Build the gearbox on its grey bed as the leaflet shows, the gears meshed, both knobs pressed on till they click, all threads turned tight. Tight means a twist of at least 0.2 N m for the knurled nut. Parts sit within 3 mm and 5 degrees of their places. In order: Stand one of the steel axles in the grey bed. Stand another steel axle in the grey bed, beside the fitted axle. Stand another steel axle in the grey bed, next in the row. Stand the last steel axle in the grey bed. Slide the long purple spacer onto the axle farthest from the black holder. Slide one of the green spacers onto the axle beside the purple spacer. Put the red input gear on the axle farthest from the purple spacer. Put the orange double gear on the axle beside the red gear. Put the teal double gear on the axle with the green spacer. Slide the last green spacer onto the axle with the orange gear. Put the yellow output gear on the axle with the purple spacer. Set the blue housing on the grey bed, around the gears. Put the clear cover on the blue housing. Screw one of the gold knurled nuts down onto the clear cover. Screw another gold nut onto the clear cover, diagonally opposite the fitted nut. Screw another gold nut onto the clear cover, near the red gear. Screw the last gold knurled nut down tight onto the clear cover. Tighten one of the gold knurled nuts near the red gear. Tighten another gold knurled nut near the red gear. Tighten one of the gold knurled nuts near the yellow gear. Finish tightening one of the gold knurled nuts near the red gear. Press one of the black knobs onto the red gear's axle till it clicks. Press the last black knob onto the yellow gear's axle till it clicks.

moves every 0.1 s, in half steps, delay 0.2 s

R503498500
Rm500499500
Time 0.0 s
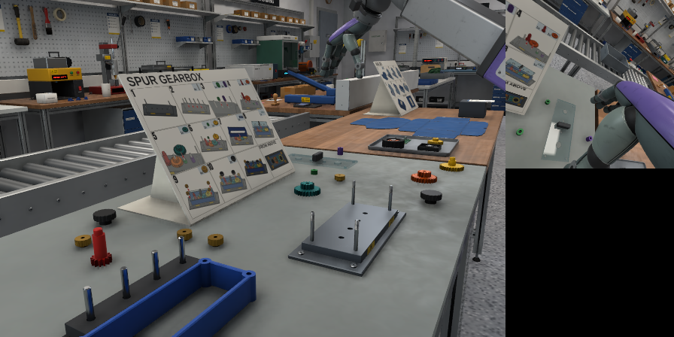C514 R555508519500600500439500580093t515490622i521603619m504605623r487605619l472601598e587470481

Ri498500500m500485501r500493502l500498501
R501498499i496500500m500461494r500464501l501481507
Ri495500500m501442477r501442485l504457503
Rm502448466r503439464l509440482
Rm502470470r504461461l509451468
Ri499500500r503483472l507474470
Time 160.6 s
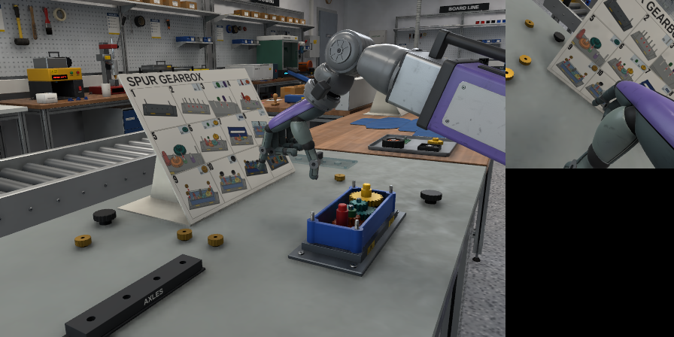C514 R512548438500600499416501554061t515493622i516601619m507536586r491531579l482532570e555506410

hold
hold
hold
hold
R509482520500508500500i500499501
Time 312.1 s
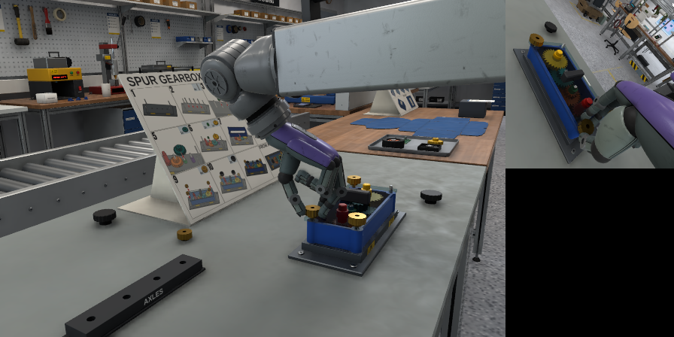C514 R520552398500600501600500493016t512532621i523563623m506563623r492529564l483531556e511500379

R504496501500478500500t500499500i500501500m500501500r500499500
R504498501500450500500r499500500
R504498501499422501500i499501500m500501500r500501500
R503498500500408500500t500500499i500501500r500501500
R504498498501404501500t500499499i500503500m500503499
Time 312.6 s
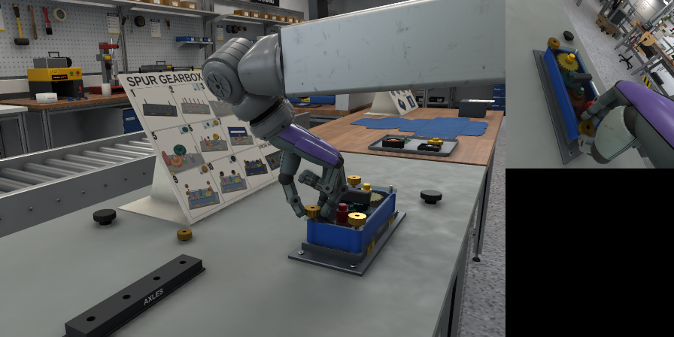C514 R520552398500600500598500519020t512529622i524564623m506565623r492528565l483531556e512500375

R504498498501404501500t500495500i500506501m500505500r500500503l500500503
R503496497501404501500t502495500i500505500r499501505l499500508
R503496497501404501500i500502500r499501506l499500506
R504498498501404501500t502500501r499501506l499501509
R504498498501404501500r499502504
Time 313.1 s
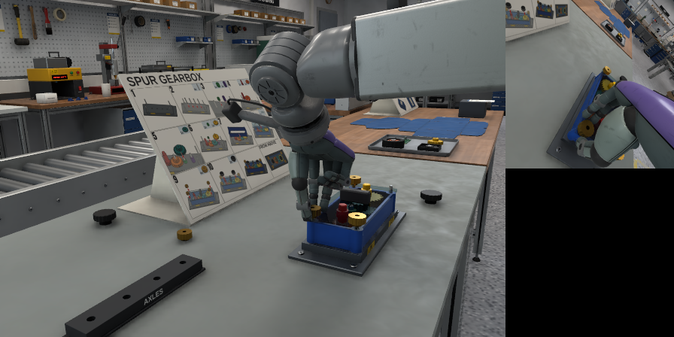C514 R520552398500600499547501588030t514524621i523570623m506569623r492530569l483530561e527499358

R503498500501404501500m500498500r500501506l500502507
R503498500500406503500t500505500i500496500m500495500
R503496500502412504500t500506500
R503496500502444504500t500506500i500496500m500495500
Rt500505500i500496500m500495500
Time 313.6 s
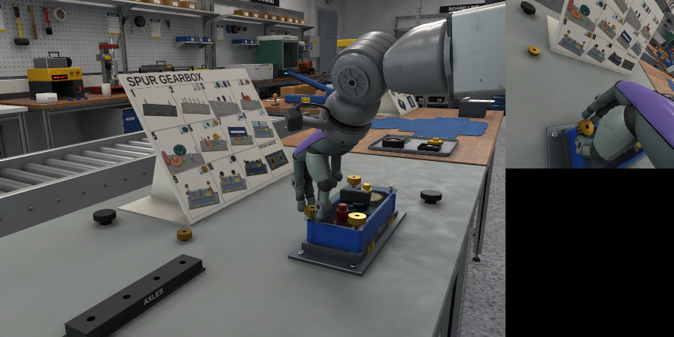C514 R520552398501600500463501593025t515527622i524567623m506566623r492531578l482532570e549499355

Rt500500499i500496500m500495500
Ri500495499m500500499
R501498501499506501500t500509497i500497499m500497498
R501500499500540500500t502520494i499494499m500492497r500499496l501499497
R501500499500576500500t503527490i498490497m500488495l502499496
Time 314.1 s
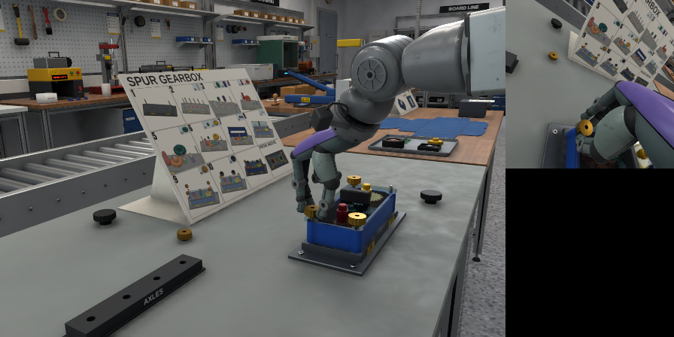C514 R520552398500600500448500586020t515528622i524563623m506563623r492531578l482532570e555499358

R501498499500596500500t503522492i498491498m500490496r500499496
R501498501500600500500t505523491i498489497m499488495r500499496l502500496
R501498501501602499500t507525490i498488497m499486494r500499496l501499496
R503498503500600497500t509527489r500499496l501499496
R504498501499600499500r500499496l501499496
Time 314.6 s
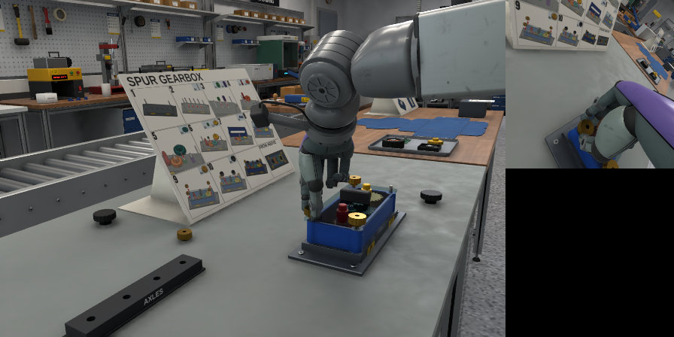C514 R520552398499600500519500598015t511532621i524562623m506562623r492530573l483531565e540499353

R504498501499602499500t512527488m499485493r500499496l501500496
R503498500499600499500t514527488r500499496
R500496503499598499500i497488496m500488494r500499496l500500498
R500496503499574499500t517525489i497487496m500489495r500500496l500500498
R503498500500476500500t519525489m500488495
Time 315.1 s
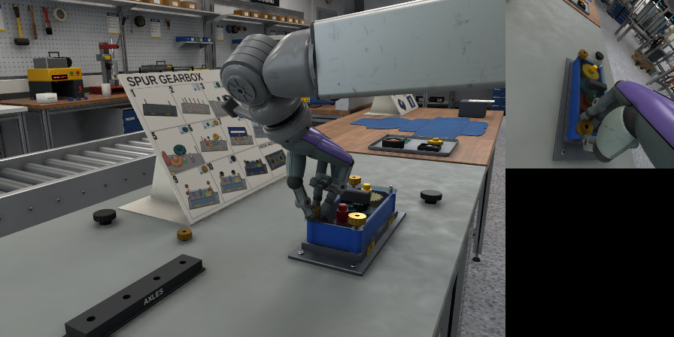C514 R520552397499600500589501546012t506534621i525561623m505560622r492528568l484530559e519500364

R501498501t521525489i496486496m499487494l500501499
Rt520525489i496485495m499488495r499500497
Ri496482494m500496498
hold
R497498509500498500500t511517493i499488497m500498499r500500499
R496496513500486500500t503504499i500497500m500499500r501500500
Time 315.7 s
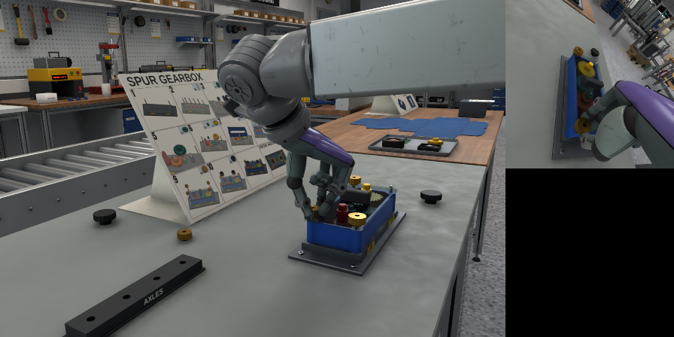C514 R521552397499600500588500548011t511534621i523564623m505555620r492528564l483531556e518500365

R495494514500468500500t500499500i500501500m499500500
R495494514501444501500
R495496511501428501500i500501500m500500499r499500500
R499498504501422501500t503502499m501499498
R497498503501430501500t503500499i500504500m501501499
